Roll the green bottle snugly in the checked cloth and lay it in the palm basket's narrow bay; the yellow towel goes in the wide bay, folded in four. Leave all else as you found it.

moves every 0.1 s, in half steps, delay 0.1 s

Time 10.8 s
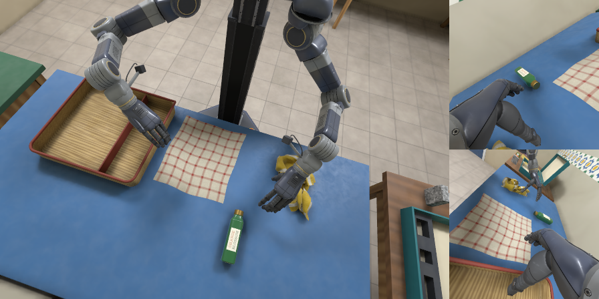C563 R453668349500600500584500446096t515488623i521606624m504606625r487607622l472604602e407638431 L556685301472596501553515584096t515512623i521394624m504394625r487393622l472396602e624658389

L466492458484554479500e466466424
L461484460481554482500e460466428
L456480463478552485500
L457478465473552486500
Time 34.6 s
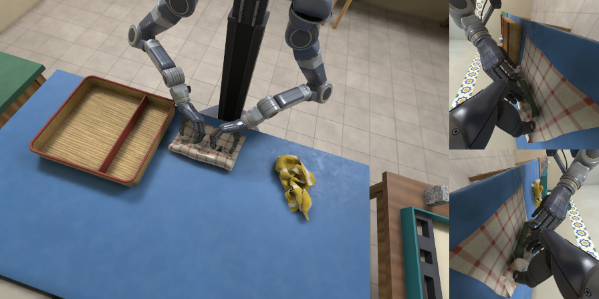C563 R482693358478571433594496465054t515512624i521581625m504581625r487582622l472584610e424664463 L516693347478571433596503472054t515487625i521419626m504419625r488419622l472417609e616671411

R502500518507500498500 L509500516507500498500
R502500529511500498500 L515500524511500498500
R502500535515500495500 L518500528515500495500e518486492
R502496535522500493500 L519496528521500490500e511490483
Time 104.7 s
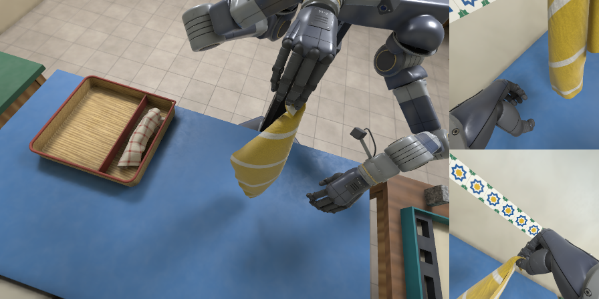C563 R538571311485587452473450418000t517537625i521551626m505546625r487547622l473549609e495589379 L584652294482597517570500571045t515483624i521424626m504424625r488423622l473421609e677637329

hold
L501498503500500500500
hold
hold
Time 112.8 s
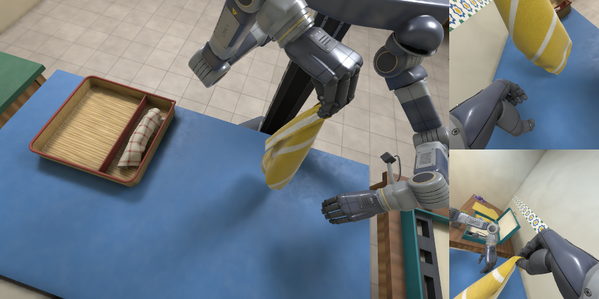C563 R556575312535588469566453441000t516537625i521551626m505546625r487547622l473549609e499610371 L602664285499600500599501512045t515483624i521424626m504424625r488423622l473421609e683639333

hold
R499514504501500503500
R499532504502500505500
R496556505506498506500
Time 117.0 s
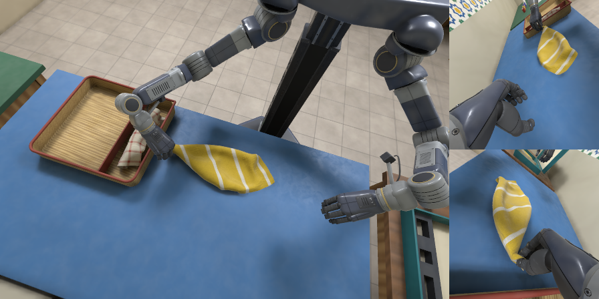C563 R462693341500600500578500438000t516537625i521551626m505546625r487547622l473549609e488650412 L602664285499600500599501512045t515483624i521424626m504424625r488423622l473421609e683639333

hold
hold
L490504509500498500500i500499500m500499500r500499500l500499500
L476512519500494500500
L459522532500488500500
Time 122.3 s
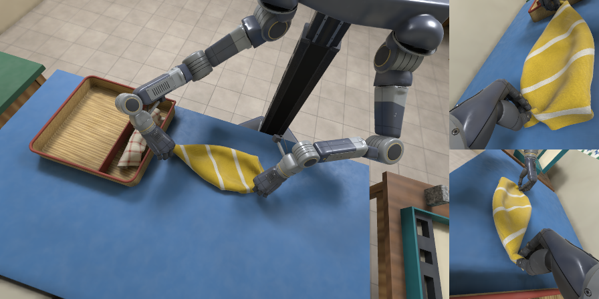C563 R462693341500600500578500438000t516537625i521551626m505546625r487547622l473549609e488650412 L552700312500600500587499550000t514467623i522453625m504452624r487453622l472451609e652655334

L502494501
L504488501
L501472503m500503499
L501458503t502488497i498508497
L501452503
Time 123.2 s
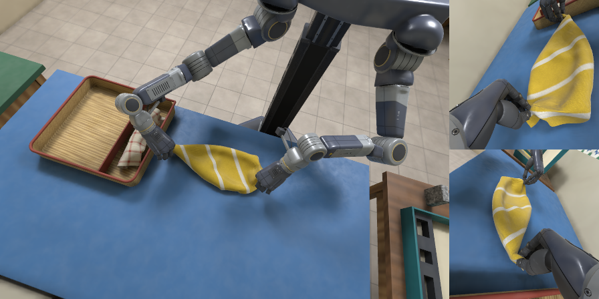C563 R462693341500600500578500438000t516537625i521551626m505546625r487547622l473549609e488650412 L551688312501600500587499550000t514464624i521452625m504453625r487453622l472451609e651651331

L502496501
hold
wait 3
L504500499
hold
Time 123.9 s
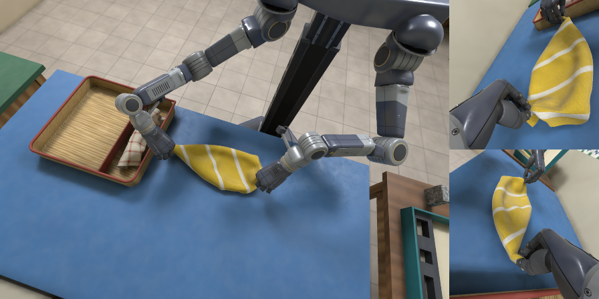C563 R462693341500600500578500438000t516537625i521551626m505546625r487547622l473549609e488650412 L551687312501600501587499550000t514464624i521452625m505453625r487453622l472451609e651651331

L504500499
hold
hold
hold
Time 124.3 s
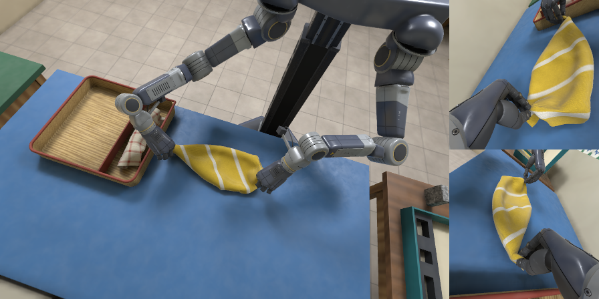C563 R462693341500600500578500438000t516537625i521551626m505546625r487547622l473549609e488650412 L551687312501600501587499550000t514464624i521452625m505453625r487453622l472451609e651651331

R508484503 L507486505e505490493
R513468505 L512472507499502502500
R521444508499502502500 L521454508499504502500
R528426510500504500500 L526438510500504500500
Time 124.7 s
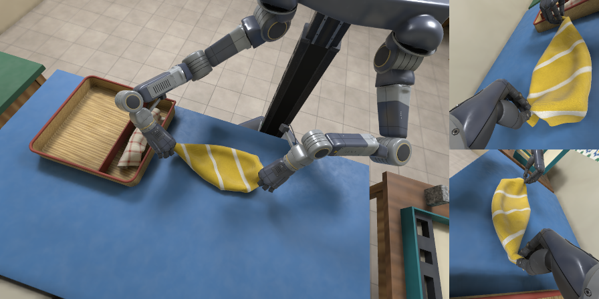C563 R464688341500600500578500438000t516537625i521551626m505546625r487547622l473549609e488650413 L553683313500600500587500549000t514464624i521452625m505453625r487453622l472451609e652649330

R536418513500506500500 L535428510500504500500
R542416513500506500500 L542428513500506500500e528472487
R550420514500506500500e491490520 L550430514500506500500e534472489
R558424517500508500500e481478536 L557432514500506500500e538476495
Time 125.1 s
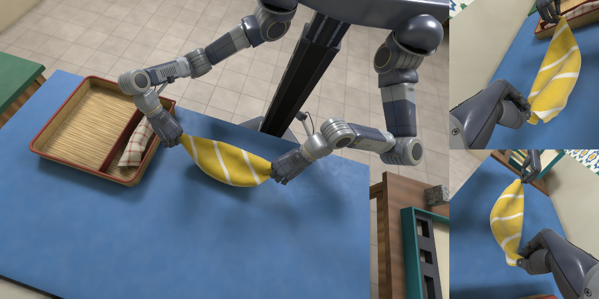C563 R472670344499600500575500434000t516537625i521551626m505546625r487547622l473549609e488650416 L561668315500600500589500545000t514464624i521452625m505453625r487453622l472451609e657644327

R562426518500510500500e476466542 L562432516500508500500e541478498
R562428516501510498500e479466535 L564434517500508500500e541478498
R564428517501510498500e480466527 L564436517500508500500e540476500
R564430517501510498500e482466521 L565436515501508498500
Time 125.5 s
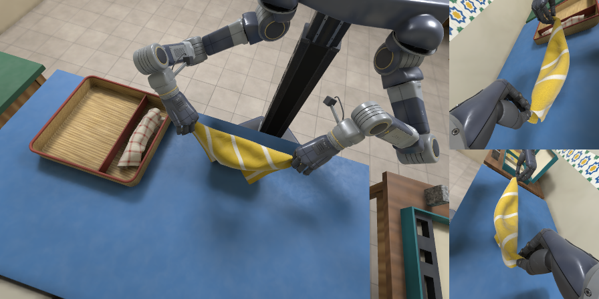C563 R485654348499600500570501429000t516537625i521551626m505546625r487547622l473549609e483644425 L574653318499600499591501540000t514464624i521452625m505453625r487453622l472451609e667639327

R568434518501510498500e487472512 L569438516501508498500
R572438518498512499500e492480504 L572442518502508501500
R577444517498512499500e493482495 L576446519502508501500
R578448520501512498500 L580450519500508500500
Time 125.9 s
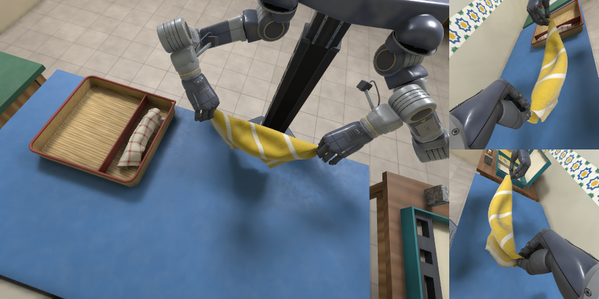C563 R501640351499600499564500423000t516537625i521551626m505546625r487547622l473549609e480638428 L590639322499600500594501535000t514464624i521452625m505453625r487453622l472451609e676634328

R578450520501512498500 L577452517500508500500
R570456517500512500500 L569456516501506498500
R553468513500508500500 L553466513501504498500
R533478510501504498500 L535478509503504499500e526482511
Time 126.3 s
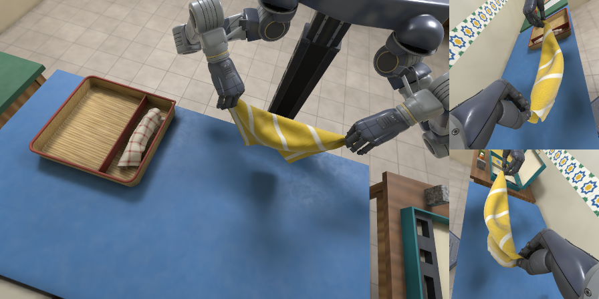C563 R517629355499600500557500418000t516537625i521551626m505546625r487547622l473549609e478633425 L606630326499600499595501530000t514464624i521452625m505453625r487453622l472451609e686632332

R517488506501502498500 L516488504e519484507
L504496501500500500500e506492502
Le502498501
hold
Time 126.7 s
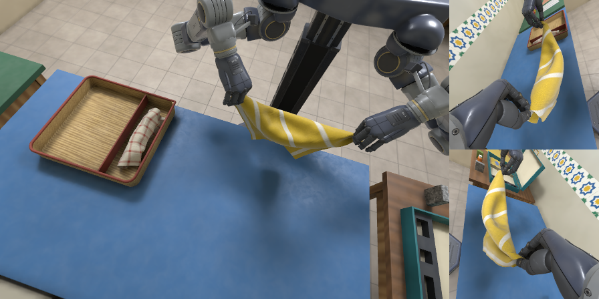C563 R520627356499600500556500417000t516537625i521551626m505546625r487547622l473549609e478630424 L609628327500600500596500529000t514464624i521452625m505453625r487453622l472451609e690629334

hold
hold
R499500502
hold
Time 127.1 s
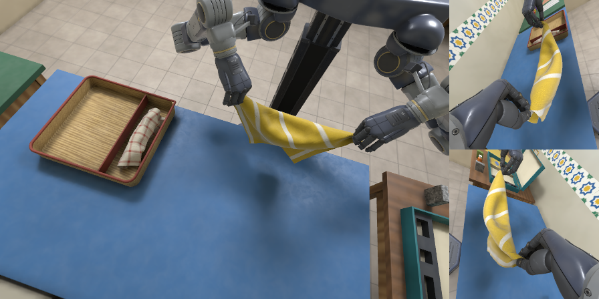C563 R520627356500600500556500417000t516537625i521551626m505546625r487547622l473549609e478630424 L609628327500600500596500529000t514464624i521452625m505453625r487453622l472451609e690629334

hold
hold
L501498504
hold
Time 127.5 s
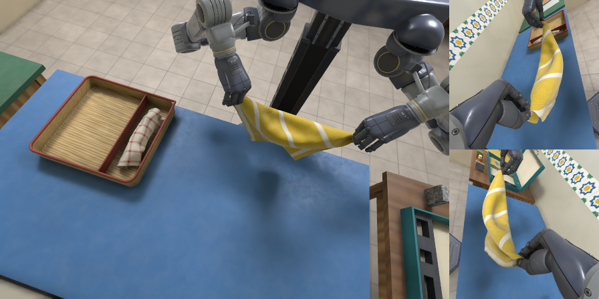C563 R519628356500600500556500417000t516537625i521551626m505546625r487547622l473549609e478630424 L609628327500600500596500529000t514464624i521452625m505453625r487453622l472451609e690629334

hold
hold
L502500501
hold
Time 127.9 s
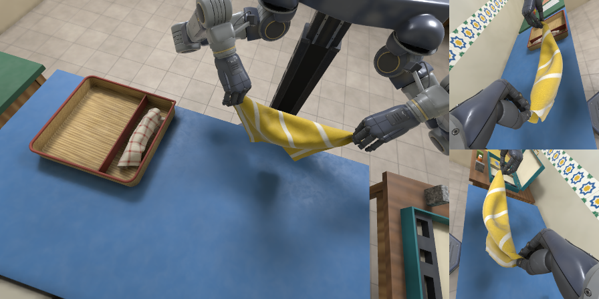C563 R519628356500600500556500417000t516537625i521551626m505546625r487547622l473549609e478630424 L608627327500600500596500529000t514464624i521452625m505453625r487453622l472451609e690629334

hold
hold
hold
hold
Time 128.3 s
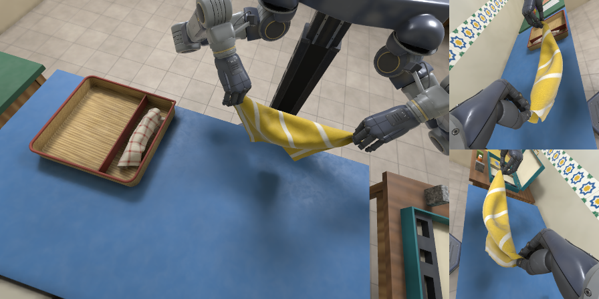C563 R519628356500600500556500417000t516537625i521551626m505546625r487547622l473549609e478630424 L609628327500600500596500529000t514464624i521452625m505453625r487453622l472451609e690629334

hold
hold
hold
hold
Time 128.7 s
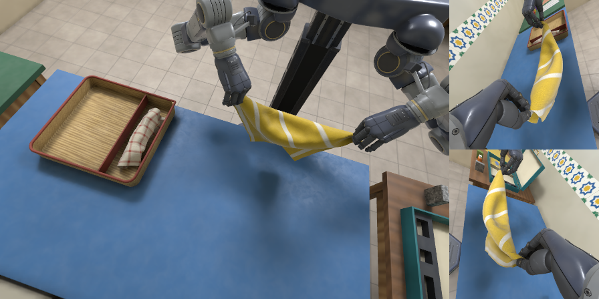C563 R519628356500600500556500417000t516537625i521551626m505546625r487547622l473549609e478630424 L608628327500600500596500529000t514464624i521452625m505453625r487453622l472451609e690629334

hold
R497512497500502500500 L499512496
R493530489500504500500 L498530487500498500500
R488548474500506500500e509530505 L493550472500496500500
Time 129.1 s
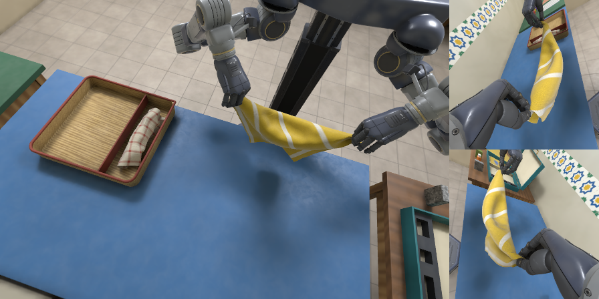C563 R519630355500600500555500416000t516537625i521551626m505546625r487547622l473549609e478631424 L608630326500600500596500529000t514464624i521452625m505453625r487453622l472451609e690630334

R483562458500506500500e511532500 L488564457500496500500
R477568445500506500500 L484568445500496500500
R476568436 L479566435500496500500
R476566432498504499500 L478566432500496500500
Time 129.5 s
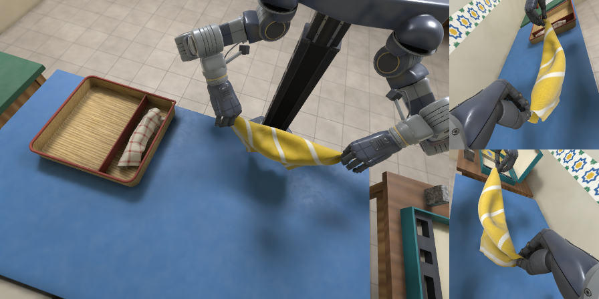C563 R515644345500600501551500414000t516537625i521551626m505546625r487547622l473549609e480639424 L605644315500600501595500532000t514464624i521452625m505453625r487453622l472451609e689640337

R479564430498504499500 L478566432e484522503
R478562432499504502500 L478564432497496501500e483518500
R478562432499504502500 L479564430e475518497
R477562430497504501500 L477566430e472516494
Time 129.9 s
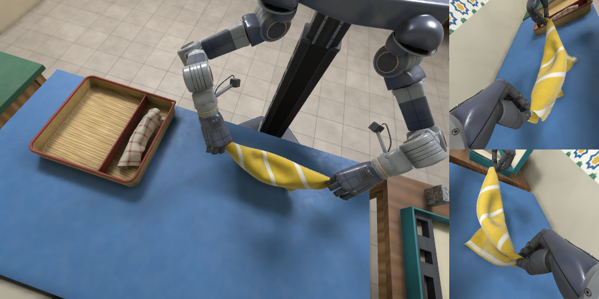C563 R509659329500600501549501413000t516537625i521551626m505546625r487547622l473549609e484644417 L600659299500600501594500534000t514464624i521452625m505453625r487453622l472451609e685645338

R477562430497504501500 L476566432497498501500
R478562432 L478566432
R478560432497502501500e514502456 L478564432500496500500
R478560432498504499500e515498452 L478564432
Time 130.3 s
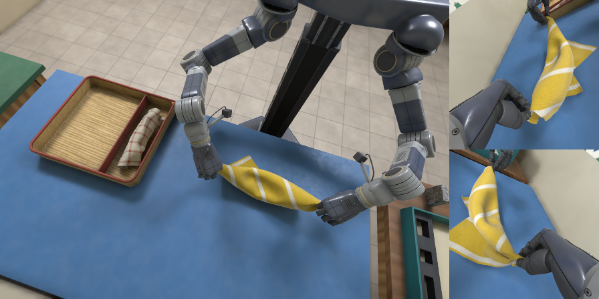C563 R504673313500600501547501412000t516537625i521551626m505546625r487547622l473549609e487646409 L595674283500600501594500535000t514464624i521452625m505453625r487453622l472451609e678648336

R479558435498504499500e518498449 L476562436497498501500
R484552443e519498454 L479558446
R489542455497502501500 L483554458
R493534468 L488548470
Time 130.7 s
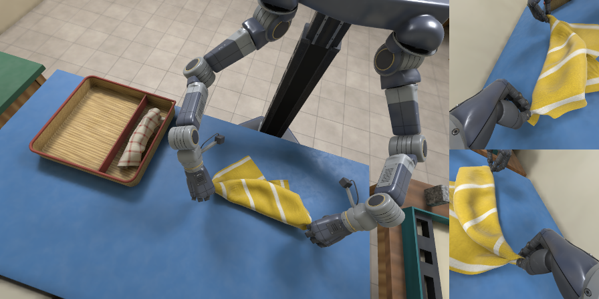C563 R500687300500600501546500411000t516537625i521551626m505546625r487547622l473549609e491646399 L590689270500600501593499537000t514464624i521452625m505453625r487453622l472451609e669649332

R496528477 L488542481
R499520485 L491530488
R501512492 L496518494
R501504498 L499506497
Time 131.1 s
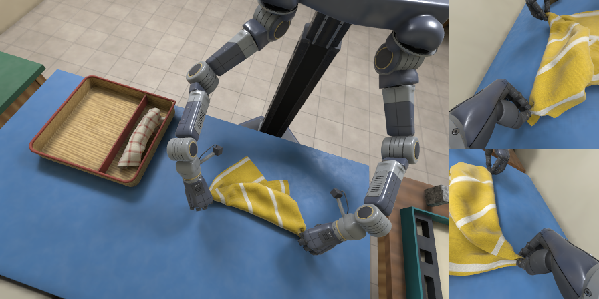C563 R499693294500600500545500411000t516537625i521551626m505546625r487547622l473549609e494646393 L588698265500600500593500537000t514464624i521452625m505453625r487453622l472451609e663650332

R502500501
R502498501
hold
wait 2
R499498496498502499500 L498500493499498504500
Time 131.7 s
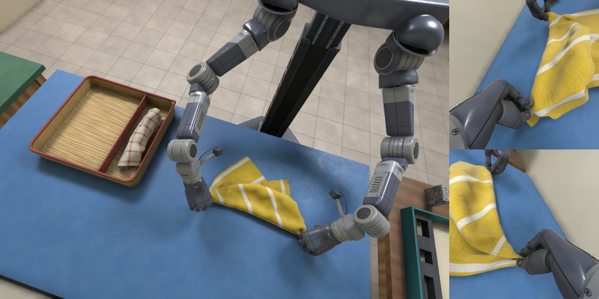C563 R499693294500600500545500411000t516537625i521551626m505546625r487547622l473549609e494647393 L588698265500600500593500537000t514464624i521452625m505453625r487453622l472451609e662650332

R498498489496502499500 L495500483497498508500
R495498479492502497500 L492498469496498511500
R491498471489504496500 L489498455492496516500
R491498467488506493500 L486498452491496518500
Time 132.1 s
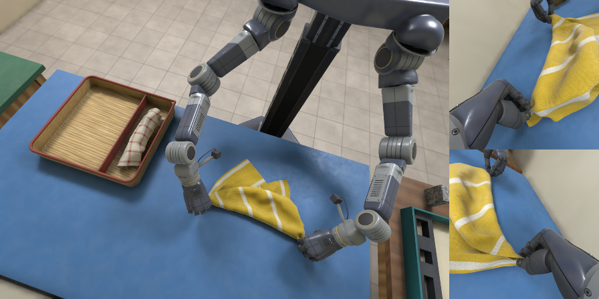C563 R498693290502600496543495410000t516537625i521551626m505546625r487547622l473549609e495646391 L586698259493600498592507538000t514464624i521452625m505453625r487453622l472451609e660650331

R492498469489506494500 L487498455492496516500
R496498477491504497500 L490498464493496512500
R497498486 L495500479495498509500
L498498493
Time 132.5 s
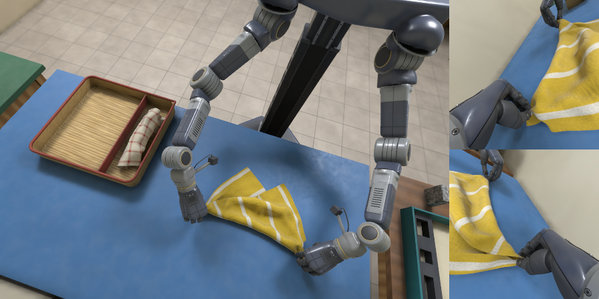C563 R496693283506599488540487409000t516537625i521551626m505546625r487547622l473549609e497646388 L582698250482598492590519540000t514464624i521452625m505453625r487453622l472451609e654649329

R500498500498500499500 L500498500499500502500
R501498503
hold
hold
Lt502488496i499509496
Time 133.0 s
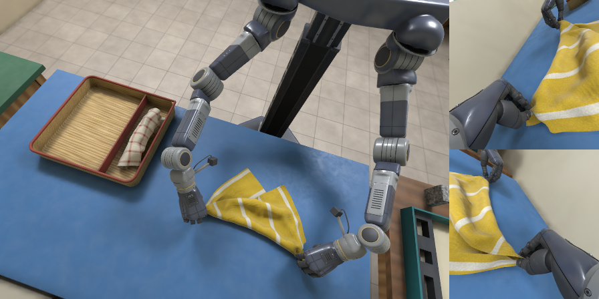C563 R496693283506599487540486409000t516537625i521551626m505546625r487547622l473549609e498646387 L582698249481598492589521540000t514464624i521452625m505453625r487453622l472451609e653648329

Lt502495498i500500499m499496500r499493501l498493501
Lt501509500i500486501m499484501r499479502l498483502
Lt501519501i500473501m499475501r499470501l500472500
Lt500520501m500480500r501481499
Li500485500m500486500
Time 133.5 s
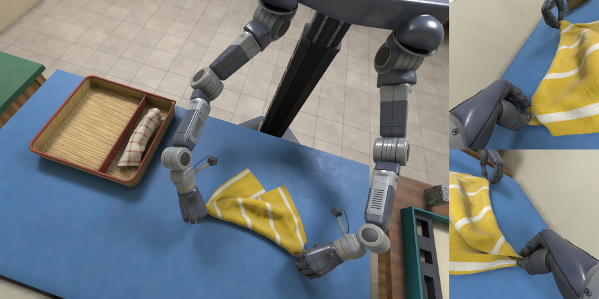C563 R496693283506599488540486409000t516537625i521551626m505546625r487547622l473549609e498646387 L582698249481598492589521540019t515471624i521438626m504438626r486433624l470434611e653648329

Lt500505500m500492499r501496498l501495499
Li500498499m500496500r500497499
Lm500498500
hold
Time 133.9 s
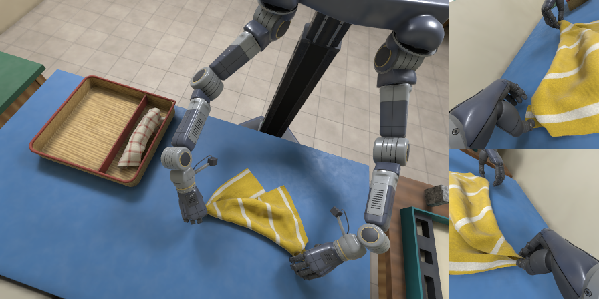C563 R496693283506599488540486409000t516537625i521551626m505546625r487547622l473549609e498646387 L582698249481598492589521540046t515484624i521423625m504423625r487422621l472420609e653648329

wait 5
L503494503
L503488503
L503474503501500498500e507486492
L504458506501500496500e515480488
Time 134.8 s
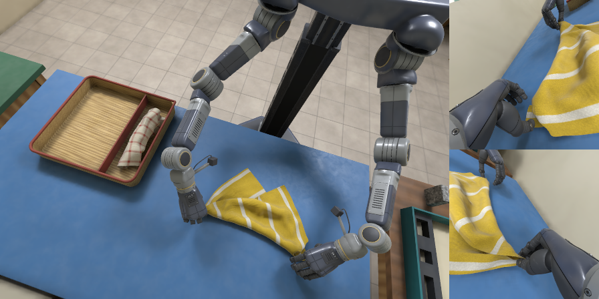C563 R496693283506599488540486409000t516537625i521551626m505546625r487547622l473549609e498646387 L582697249481598492589521540046t515484624i521423625m504423625r487422621l472420609e653648329

L506448513501502496500
L504444523502502494500
L501450545503506491500
L496460569505508487500
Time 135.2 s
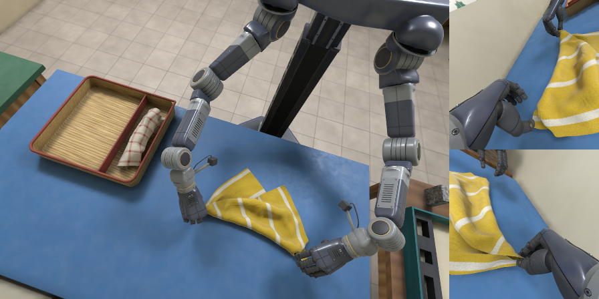C563 R496693283506599488540486409000t516537625i521551626m505546625r487547622l473549609e498646387 L583685253485599493591516539046t515484624i521423625m504423625r487422621l472420609e658645328

L494466585505510485500
L492470593505512485500e526498505
L490478597507512488500e523498506
L492484597506512489500e520504509
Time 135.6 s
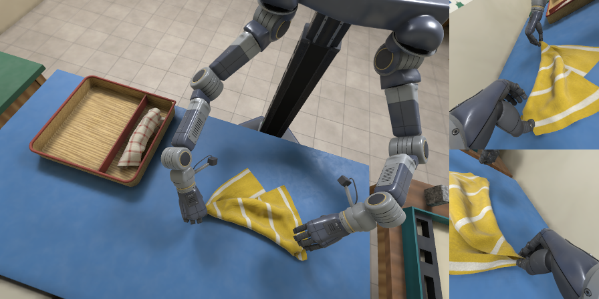C563 R496693283506599488540486409000t516537625i521551626m505546625r487547622l473549609e498646387 L582678272496600497595505532046t515484624i521423625m504423625r487422621l472420609e665645329

L492494599503512492500e518516515
L492504599501512496500e517524519
L491510595503512499500e515526523
L492510586502512501500e511524521
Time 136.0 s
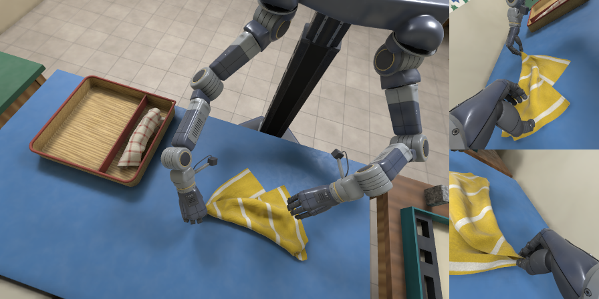C563 R496693283506599488540486409000t516537625i521551626m505546625r487547622l473549609e498646387 L580678293500600499597500523046t515484624i521423625m504423625r487422621l472420609e670649333

L495508566502510501500
L497506544500506500500
L499502521
L500500506
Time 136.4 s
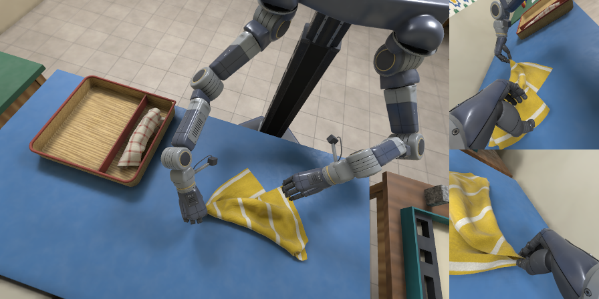C563 R496693283506599488540486409000t516537625i521551626m505546625r487547622l473549609e498646387 L578680306500600499598500517046t515484624i521423625m504423625r487422621l472420609e672653337

hold
hold
L494504500499496502500t500498500
L484512498501490503500t500499500m500501500
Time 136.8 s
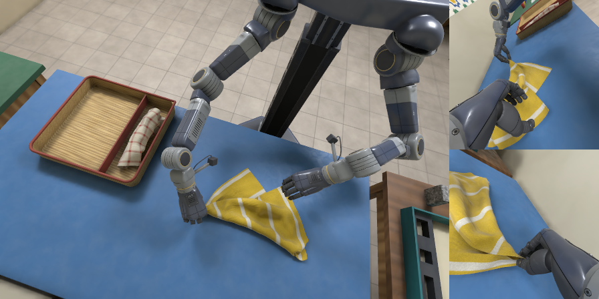C563 R496693283506599488540486409000t516537625i521551626m505546625r487547622l473549609e498646387 L578680306500600499598500518046t515484624i521423625m504423625r487422621l472420609e672653337

L474524497501482504500
L465532496498476506500
L469536497498478506500
L477538498499486504500
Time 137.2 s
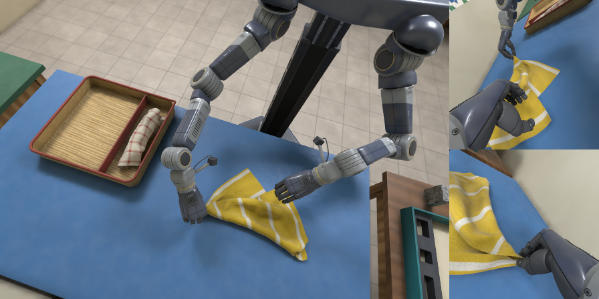C563 R496693283506599488540486409000t516537625i521551626m505546625r487547622l473549609e498646387 L572686305497600499595504532045t515483624i521423625m504423625r487422621l472420609e669657338

L490540498499492502500
L497538501
L501536503e501510509
L502534501e502506507
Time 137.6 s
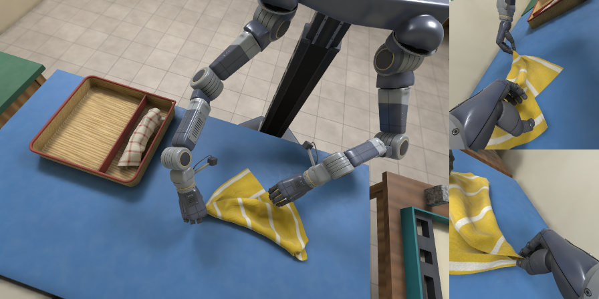C563 R496693283506599488540486409000t516537625i521551626m505546625r487547622l473549609e498646387 L569695304495600499593505537045t515483624i521423625m504424625r487422621l472420609e667661342

L502526501
L501516503
L501506503
hold
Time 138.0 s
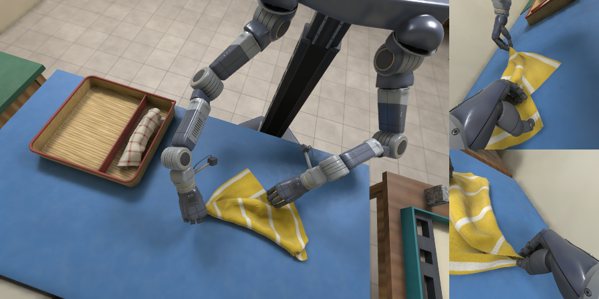C563 R496693283506599487540486409000t516537625i521551626m505546625r487547622l473549609e498646387 L569700304495600499593505537045t515483624i521423625m504424625r487422621l472420609e667663344

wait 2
L500502500t500496500i500504500m500505500r500505500l500505500
L498504499
L496506501i500504500m500505500r500505500l500505500
L496506501t500496500i500504500m500505500r500505500l500505500
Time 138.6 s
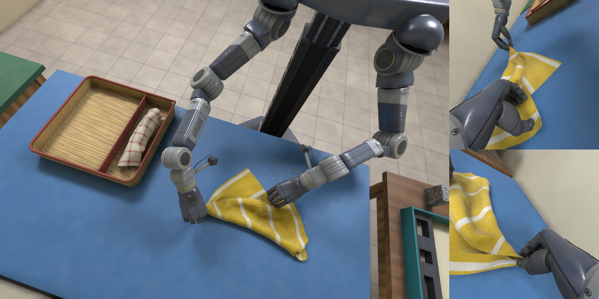C563 R496693283506599487540486409000t516537625i521551626m505546625r487547622l473549609e498646387 L569700304496600499593505537040t515482624i521426625m504427625r487426622l472424609e667662343

L496506499i500504500m500505500r500505500l500505500
L494506498t501496500i500504500m500505500r500505500l500505500
L494506500t501495500i500504500m500505500r500505500l500505500
L496506501i500504500m500505500r500505500l500505500
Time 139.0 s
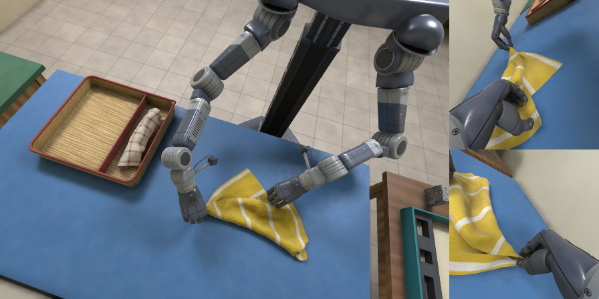C563 R496693283506599487540486409000t516537625i521551626m505546625r487547622l473549609e498646387 L568700304496600499593504537034t514481624i521431625m504433625r487432622l472430609e665662342

L496506501t501495500i500504500m500505500r500505500l501505500
L494506498t500494500i500504500m500505500r500505500l501506500
L494508498i500504500m500505500r500505500l500505500
L496506501t500494500i500504500m500505500r500505500l500505500
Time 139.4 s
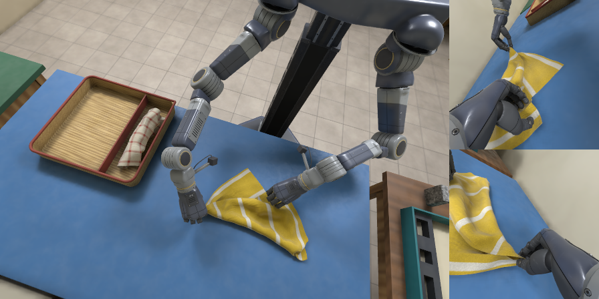C563 R496693283506599487540486409000t516537625i521551626m505546625r487547622l473549609e498646387 L567700303496600499593504537026t515478624i521436625m504440625r487438622l473437609e664662342

L496506501t501493500i500504500m500505500r500505500l500505500
L496508499t501493500i500504500m500506500r500505500l500505500
L496508499t501493500i500504500m500506500r500505500l500505500
L496508501t500493500i500504500m500506500r500505500l500505500
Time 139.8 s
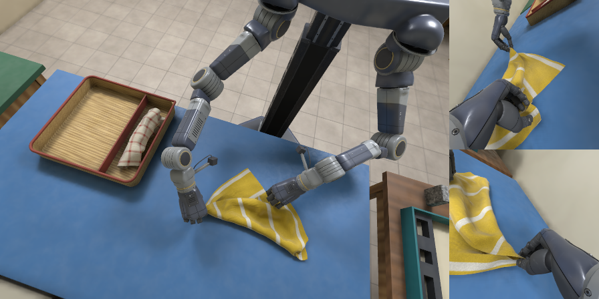C563 R496693283506599487540486409000t516537625i521551626m505546625r487547622l473549609e498646387 L566700303496600498593505537015t515474625i521441625m504446626r487445622l472443609e664661341

L496506501t500493500i500504501m500505500r500505500l500506500
L496508501t501492499i500505500r500505500
L496508501t501492500i500506500
Lt501497500i500506499
